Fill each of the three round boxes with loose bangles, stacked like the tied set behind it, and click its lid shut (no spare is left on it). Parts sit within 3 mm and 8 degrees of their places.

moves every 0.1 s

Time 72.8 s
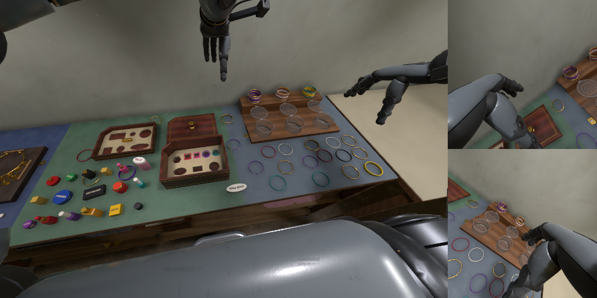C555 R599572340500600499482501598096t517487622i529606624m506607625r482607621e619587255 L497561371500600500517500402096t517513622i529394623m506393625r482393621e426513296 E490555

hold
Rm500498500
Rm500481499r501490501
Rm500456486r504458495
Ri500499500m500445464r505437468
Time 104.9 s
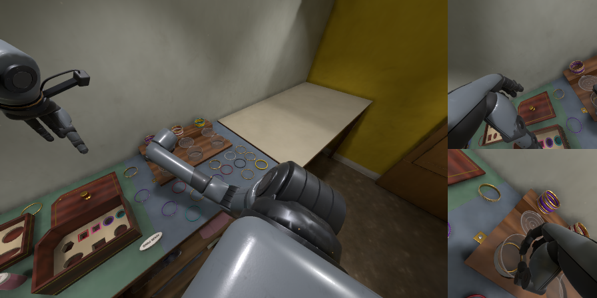C543 R430647376516598491436517575004t517532607i525561609m506544575r487540567e509619314 L402564327500600500581500442096t517513622i529394623m506393625r482393621e405516224 E446543

R500497500
hold
hold
hold
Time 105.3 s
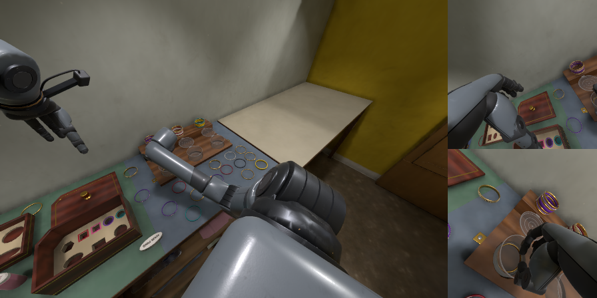C543 R430646376516598491436517575004t517532607i525561609m506544575r487540567e509619314 L402564327500600500581500442096t517513622i529394623m506393625r482393621e405516224 E446543

L495500491
L490500480
R500499499501500500500 L485500469
R500499499 L480500461
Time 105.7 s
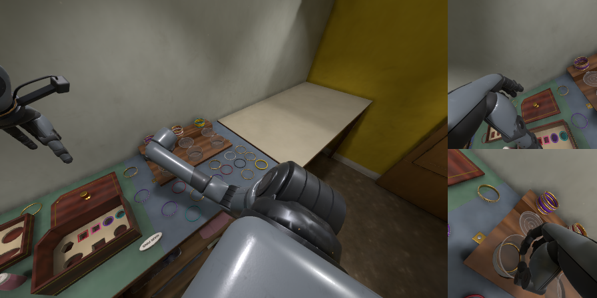C543 R430646376516598492436516575004t518532607i525561609m506544575r487540567e509619314 L397564317500600500581500442096t517513622i529394623m506393625r482393621e402516216 E446543

L477500456
L476500453
R500496500 L477500453
R500492498 L476500452
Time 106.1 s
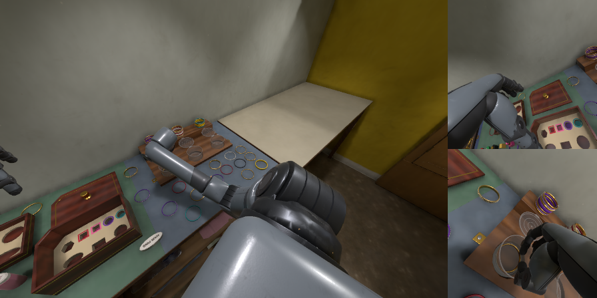C543 R430645376516598492436516575004t518532607i525561609m506544575r487540567e509619314 L387564297500600501581500442096t517513622i529394623m506393625r482393621e397517195 E446543

R496487491 L476500452
R491485482500499501500 L476500452
R485494469501497503500 L476499453e508505454
R480507458503496505500e511509488 L476500453e512505456
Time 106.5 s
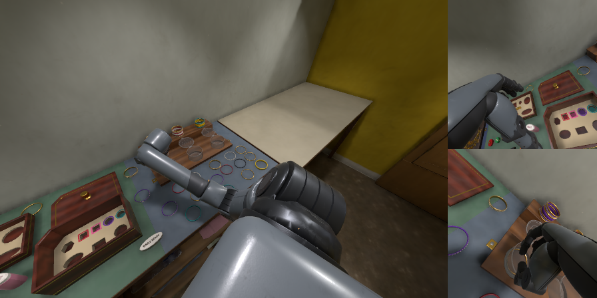C543 R425642365513599494433513573004t518532607i525561609m506544575r487540567e509620311 L377564276500600501581500442096t517513622i529394623m506393625r482393621e399520174 E446543

R478516454503495506500e515510487 L476499453
R479520455502495506500e513509486 L477500453
R480522457502496506500e513506490 L477500455
R482521462502496506500e511505491 L479501459
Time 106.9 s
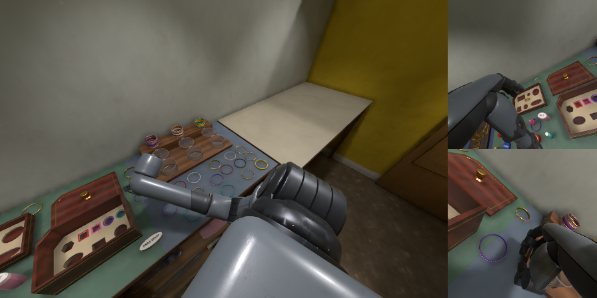C543 R416650346504600499428504569004t518532608i525561609m506544575r487540567e514624307 L367564256500600501581500442096t517513622i529394623m506393625r482393621e406524156 E446543

R486517470502496505500 L483500468
R490513478501497503500 L488500477
R494507489 L494500488
R498502497
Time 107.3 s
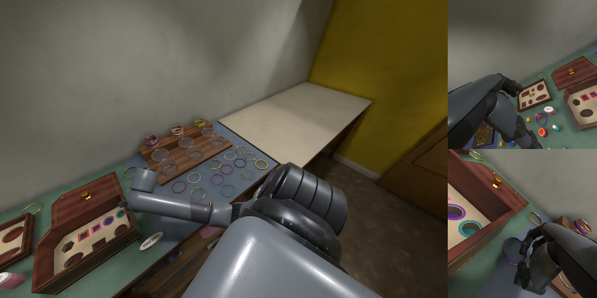C543 R412654338500600500425500567004t518532608i525561609m506544575r487540567e516625303 L362564247500600500581500442096t517513622i529394623m506393625r482393621e411526149 E446543

hold
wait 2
L500499500
hold
L500499500
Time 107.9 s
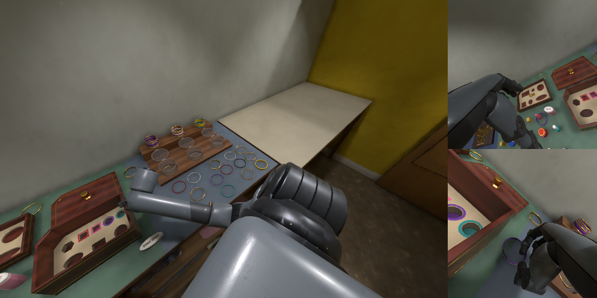C543 R412654338500600500425500567004t518532608i525561609m506544575r487540567e516625303 L362564247500600500581500442096t517513622i529394623m506393625r482393621e411526149 E446543

L500499500
hold
hold
R500502500
R500510500
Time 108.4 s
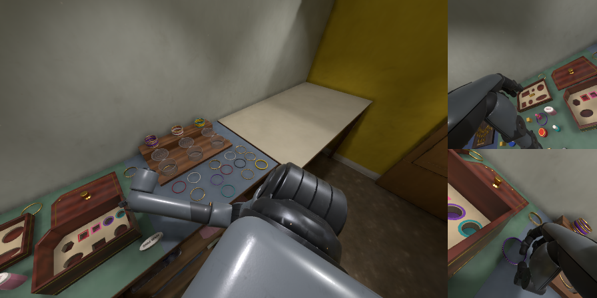C543 R412655338500600500425500567004t518532608i525561609m506544575r487540567e516625303 L362564247500600500581500442096t517513622i529394623m506393625r482393621e411526149 E446543

R500519499
R500520499
R500515500
R500510500
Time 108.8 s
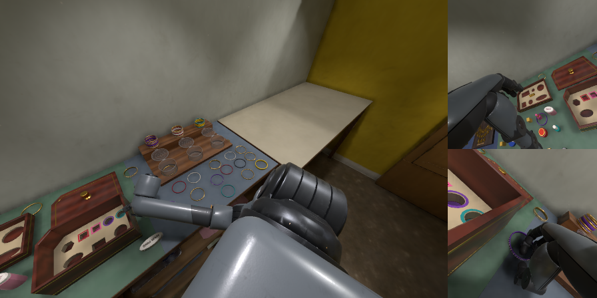C543 R412662338500600500425500567004t518532607i525560609m506544575r487540567e517626302 L362564247500600500581500442096t517513622i529394623m506393625r482393621e411526149 E446543

R500506500t500503500i500497500
Rt500504500i500495500
R501504500
R501503500t500503501i500496501
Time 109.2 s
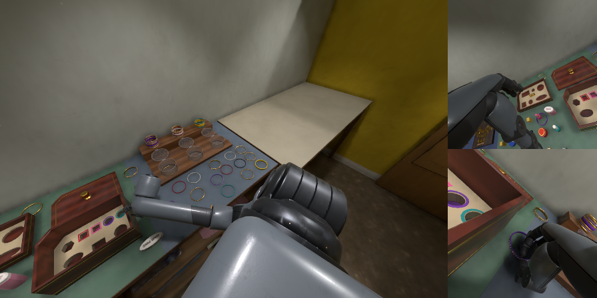C543 R412663338500600500425500567000t518535607i525556608m506544575r487540567e517626302 L362564247500600500581500442096t517513622i529394623m506393625r482393621e411526149 E446543

Ri500496501
R501502500t500502501i500496501
Rt500503500i500496500
R501503500500500500500t500500499i500499499
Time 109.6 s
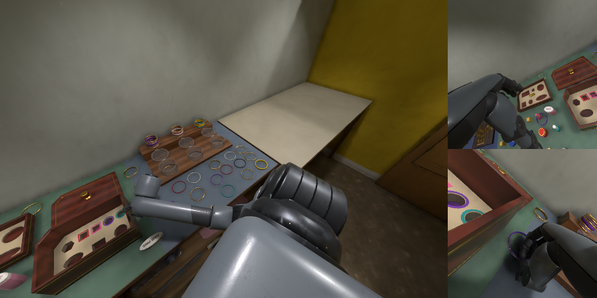C543 R412662338500600500425500567000t517537608i524552609m506544575r487540567e517626302 L362564247500600500581500442096t517513622i529394623m506393625r482393621e411526149 E446543

R501502500t500502499i500498498m500500499r500500499
Rt501504498i500496497m500500497r500500497
hold
Rm500500497r500500497
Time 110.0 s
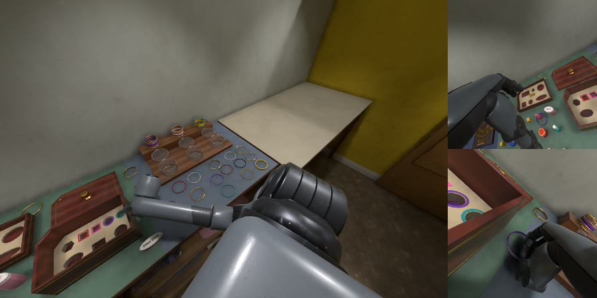C543 R412663338500600500425500567000t518538607i524552608m506544572r487540564e517626301 L362564247500600500581500442096t517513622i529394623m506393625r482393621e411526149 E446543

R501502500m500500497r500500497
Rm500500497r500500497
Rm500500497r500500497
hold
Rm500500497r500501497
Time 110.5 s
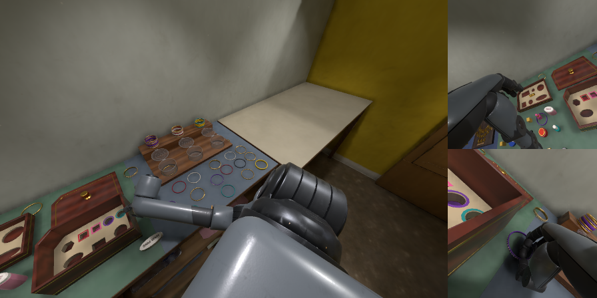C543 R412663338500600500425500567000t518538607i524552608m506544568r487540560e517626301 L362564247500600500581500442096t517513622i529394623m506393625r482393621e411526149 E446543

R501500501
R501492501m500500497r500501498e501498507
R502482503500500499500r500501498e500497511
R503470508500497495500t500501499i500498499m500501499r500501499e493494515
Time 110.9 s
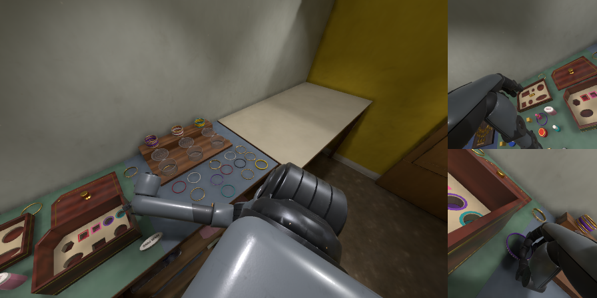C543 R413659339500600500425500567000t517538607i524552608m506544565r487542557e518625304 L362564247500600500581500442096t517513622i529394623m506393625r482393621e411526148 E446543

R506464513500494490500t500501500m500501501r500500501e486490520
R510462522500493487500m500500502r500500503
R514464529500492486500t500502500
R517469534500491485500i500498499r500500501e490479535
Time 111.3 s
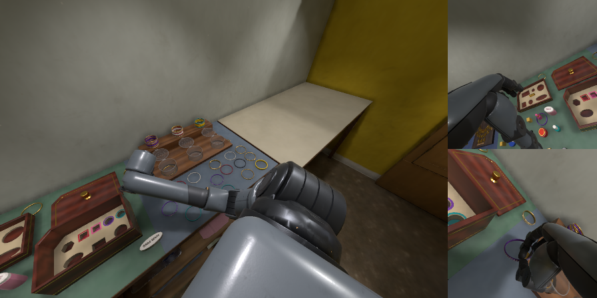C543 R417644348518598502420513559000t517538607i524552608m506544566r487542559e512620314 L362564247500600500581500442096t517513622i529394623m506393625r482393621e411526149 E446543

R519473537500491485500t501502499e493477536
R521478539500492485500i500497499m500500499r500500499
R522482540500492486500t501503498i500496498
R521488538501492487500r500501499
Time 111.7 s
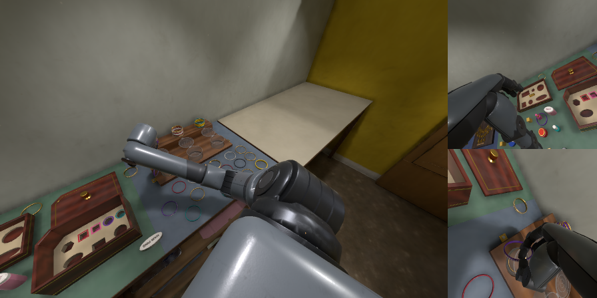C543 R427634365538592505418531548000t517538607i524552609m506544566r487542559e509610327 L362564247500600500581500442096t517513622i529394623m506393625r482393621e411526148 E446543

R519494535501493488500t501505498i500496497m500501498r500501498
R513504526500495490500i500495497
R508511516500496492500
R504509506
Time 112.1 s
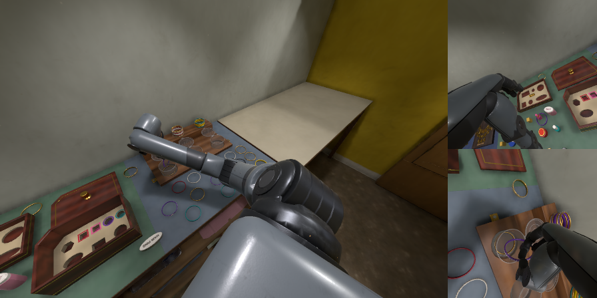C543 R433634377552585510420544542000t517538607i524551609m506545564r486543557e507605333 L362564247500600500581500442096t517513622i529394623m506393625r482393621e411526148 E446543

R501503501
hold
hold
R500500500498501503500
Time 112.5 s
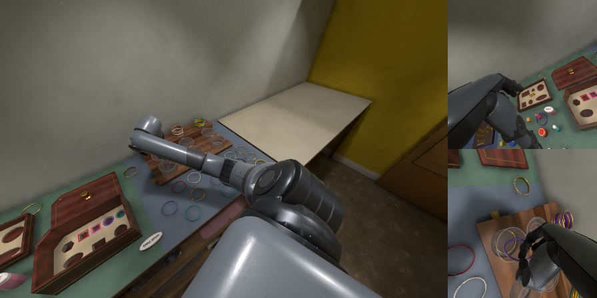C543 R433635377552585510420544541000t517538607i524551609m506545564r486543557e508605333 L362564247500600500581500442096t517513622i529394623m506393625r482393621e411526149 E446543

R499499500496502505500
R498498500494504508500
R498498499492505511500
R498498499491505512500
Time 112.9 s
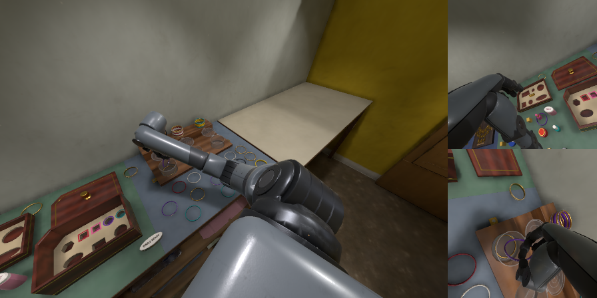C543 R432635377542591500418539542000t517538607i524551609m506545564r486543557e509606332 L362564247500600500581500442096t517513622i529394623m506393625r482393621e411526148 E446543

R498497499491505511500
R499498500493504509500
R499499500495503507500
R500499500497502504500
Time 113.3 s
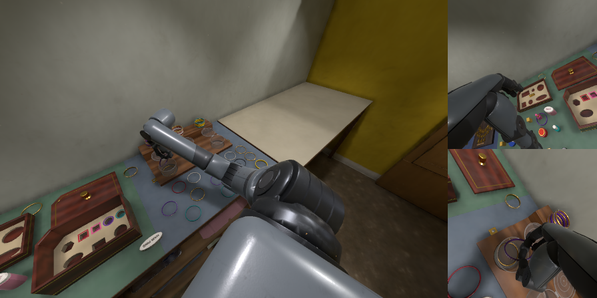C543 R431634376529595487415532543000t517538607i524551609m506545564r486543557e511609330 L362564247500600500581500442096t517513622i529394623m506393625r482393621e411526148 E446543

hold
hold
hold
R500509500
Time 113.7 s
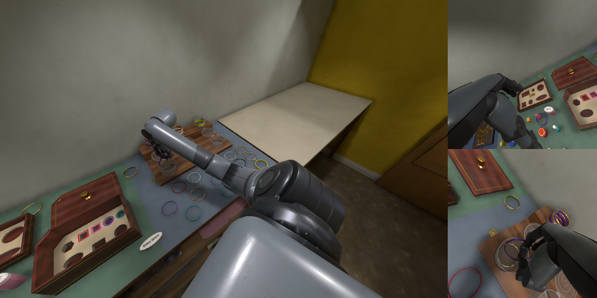C543 R431634376528595486415531543000t517538607i524551609m506545564r486543557e511609330 L362564247500600500581500442096t517513622i529394623m506393625r482393621e411526149 E446543

R500518500499500500500
R500522500
R500522501499500500500
R500520500
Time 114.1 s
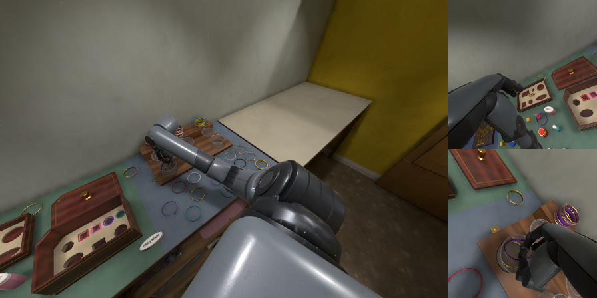C543 R431644376528595484416532543000t517538607i524551609m506545564r486543557e511610328 L362564247500600500581500442096t517513622i529394623m506393625r482393621e411526148 E446543

R500517499
R500512500
R500508500
R500504500
